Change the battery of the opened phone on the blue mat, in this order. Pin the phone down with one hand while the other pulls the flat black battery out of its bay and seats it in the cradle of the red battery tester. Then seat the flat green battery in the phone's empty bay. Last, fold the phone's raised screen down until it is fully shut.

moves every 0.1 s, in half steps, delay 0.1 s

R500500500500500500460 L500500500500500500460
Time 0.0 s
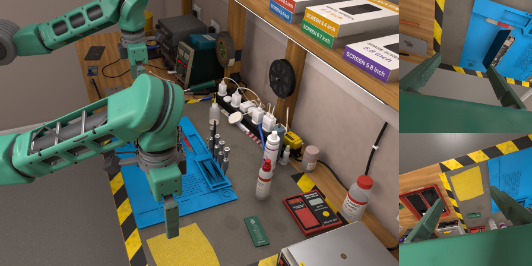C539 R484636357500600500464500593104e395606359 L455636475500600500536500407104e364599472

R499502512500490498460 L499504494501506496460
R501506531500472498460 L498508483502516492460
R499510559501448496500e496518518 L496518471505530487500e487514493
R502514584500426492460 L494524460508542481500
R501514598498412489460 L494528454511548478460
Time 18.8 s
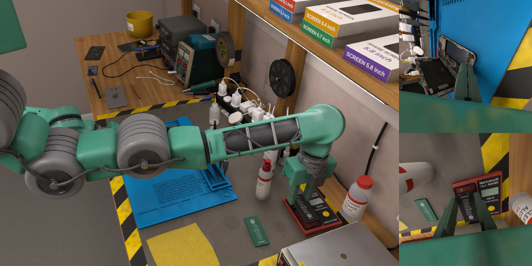C539 R564673393495600498595506531035e474610378 L459676438572567519435574483000e327641463

R502512498499500504500
R504508501500500500500
R506504501501500494500
R502508500504500491500
R498508498504500493500
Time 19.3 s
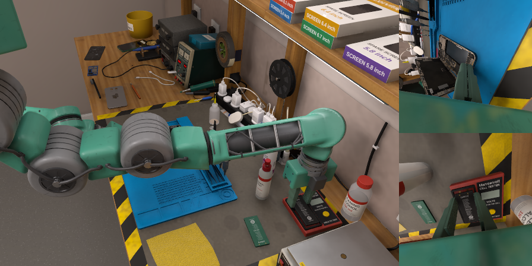C539 R565675393497600499595504531035e474612377 L459676438572567519435574482000e327641463

R500502498
hold
hold
R500502500500500500510
R500502500500500500509
hold
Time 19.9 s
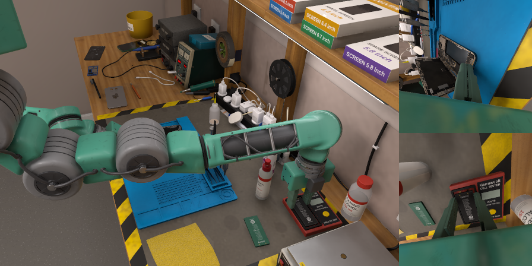C539 R565675393499600499595501531035e472613377 L460676438572567519435574482000e327641463

hold
hold
hold
R498500500500500502503
R498492500
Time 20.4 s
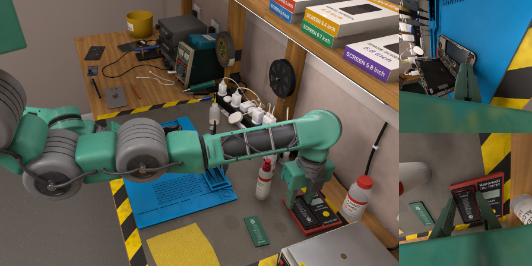C539 R565675393499600499595501531044e472613377 L460676438572567519435574482000e327641463

R497484497500502500503
R491476494500506500500
R484474488500520500504
R477474485500538500500
R475478482498558500500
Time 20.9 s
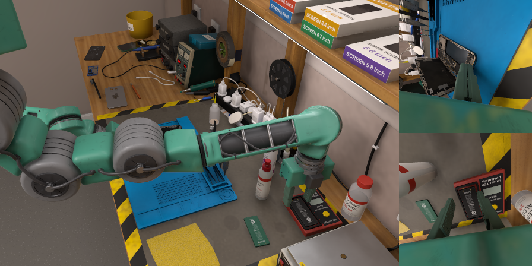C539 R562670391498600500598502518048e469613376 L460676438572567519435574482000e327641462

R475488482498576500500
R477494485498586500500
R477498485498590500500
R477498485498592500500
R477498483500592500500
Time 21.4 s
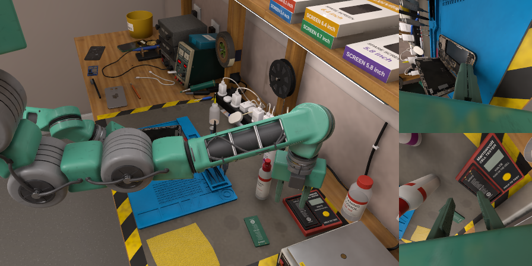C539 R556668388499600499590501456048e464620374 L460676438572567519435574482000e327641463

R477498483500590500500
R479498485500590500500
R476498487498592500500
R476498487498592500500
R477498485498592500500
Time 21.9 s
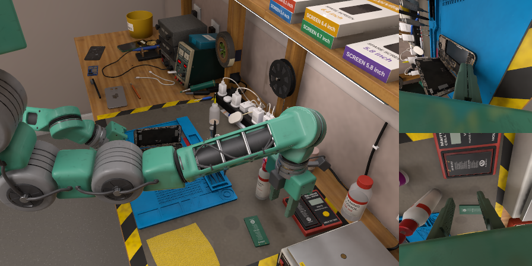C539 R550668384499600500533500405048e459626373 L460676438572567519435574482000e327641463

R479498483500590500500
R479498485500592500500
R477498485500592500500
R476498487500592500500
R477498485500590500500
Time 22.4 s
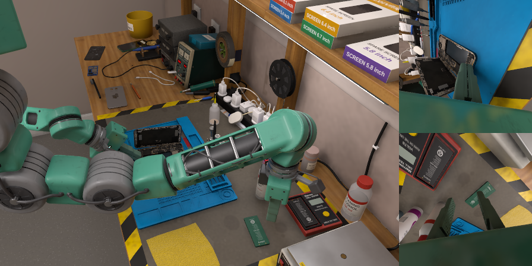C539 R544667380500600500456500410048e454632371 L460676438572567519435574482000e327641463

R475504484500590500500
R471516481500590500500
R471528481500582500500
R475532482500566500500e473524494
R482526488500542502500
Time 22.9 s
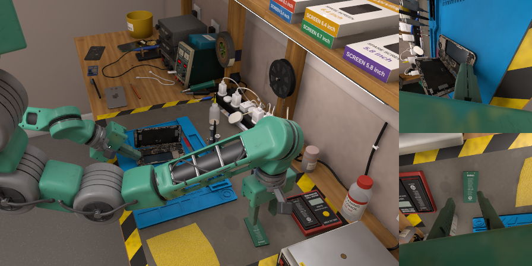C539 R538670376501600500407501463048e448639369 L460676438572567519435574482000e327641463

R491514494500520502500
hold
hold
R502508498
R502518498
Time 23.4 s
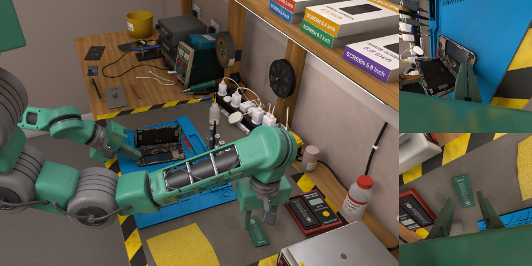C539 R536673375500600500403500476048e447640369 L460676438572567519435574482000e327640463

R502526498
R502528500
R502524500
R500518500
hold
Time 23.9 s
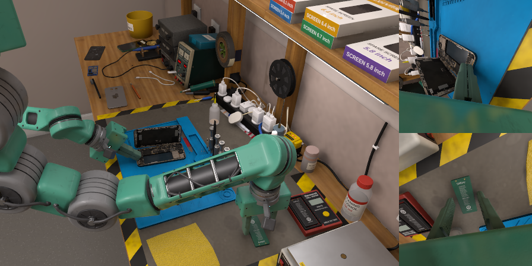C539 R536679375500600500403500476048e446642369 L460676438572567519435574482000e327640463

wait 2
R500500498500500500460
R500500498500500500460
R500500498500500500460
hold
R500500500500500500460
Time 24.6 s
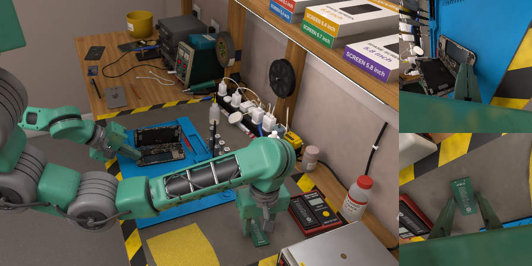C539 R536680375500600500403500476038e446643369 L460676438572567519435574482000e327640463

R500500500500500500464
hold
hold
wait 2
R497486503
R492470507
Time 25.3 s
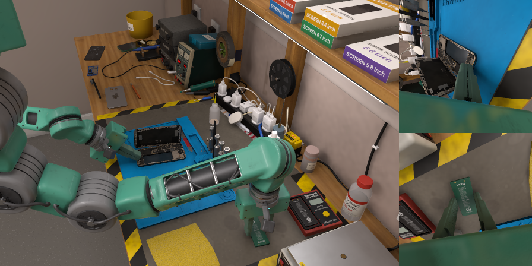C539 R536680375500600500403500476035e446642369 L460676438572567519435574482000e327640463

R482452515500494500500
R471448522500484500500
R451454536500468500500
R433468545500454500500
R417480553500440502500
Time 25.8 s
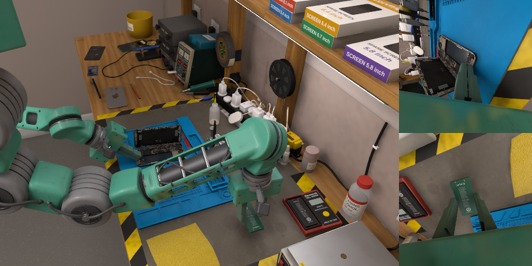C539 R529669381500600500408500462035e439639370 L460676438572567519435574482000e327640462

R408488558500430502500
R403492561500424502500
R402492564500424500500
R407494568500428500500
R410498572500432502500
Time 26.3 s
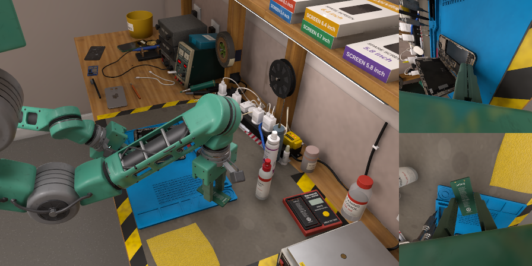C539 R506666396501600500445500417035e420637370 L460676438572567519435574482000e327640462

R417504578502438502500
R422508585502442502500
R425512590502446502500
R429512591500448502500
R431512589500452500500
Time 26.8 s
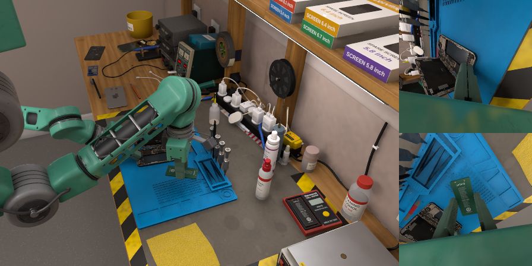C539 R486667417500600500492500400035e412637368 L460676438572567519435574482000e327640462

R434514588500454500500
R439518583502462500500
R451522573502472500500
R468522554502486500500
R482520535
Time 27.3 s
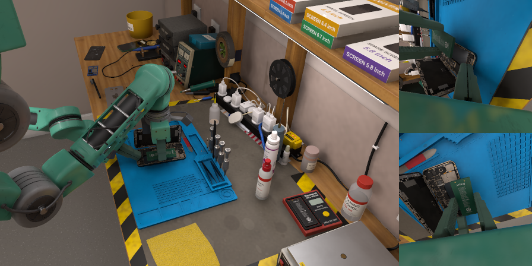C539 R472671437500600500525500403035e413640370 L460676438572567519435574482000e327640463

R492512517
hold
hold
hold
R500510498504500499500
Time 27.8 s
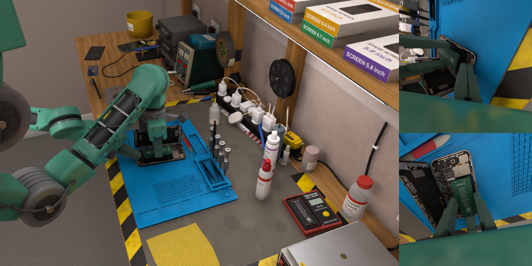C539 R470674440500600500525500403035e414641371 L460676438572567519435574482000e327640463

R501518496509500496500
R500520498511500496500
R500514498509500498500
R500508498504500499500
R499506496
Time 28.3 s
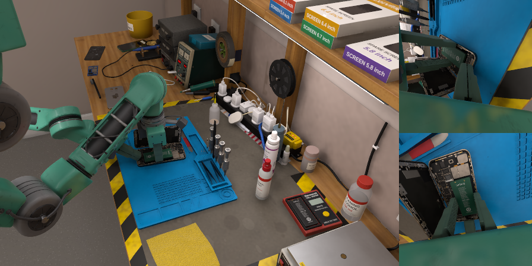C539 R470677440502600507525506403035e411645367 L460676438572567519435574482000e327640463

R497504495
R497504493
R497506493496500501500
R497506495493500503500
R497508497491500504500
